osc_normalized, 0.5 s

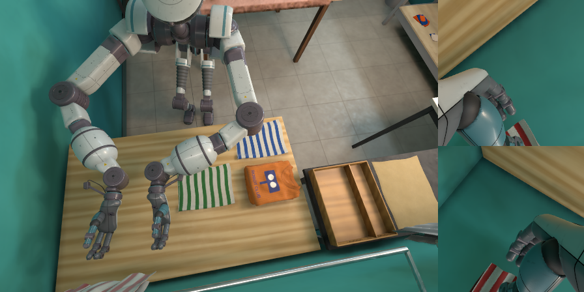R 1092 -168 1063, 76 8 65, 65 5 -76, 39, tips 21 28 153, 30 88 155, 6 88 154. L 1046 46 1058, 75 11 65, -65 -10 76, 40, tips 21 -28 153, 30 -88 154, 6 -88 155. Base. Camera 955 229 1814, -33 0 -94, -8 100 3

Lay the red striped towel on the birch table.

[0.244, -0.008, 0.075, 0.011, -0.103, -0.002, 0.34, 0.000, 0.000, 0.000, 0.000, 0.000, 0.000, 0.000, 0.000, 0.000, 0.231, -0.018, 0.079, 0.011, -0.109, 0.005, 0.33, 0.000, 0.000, 0.000, 0.000, 0.000, 0.000, 0.000, 0.000, 0.000, 0.000, 0.000, 0.000]
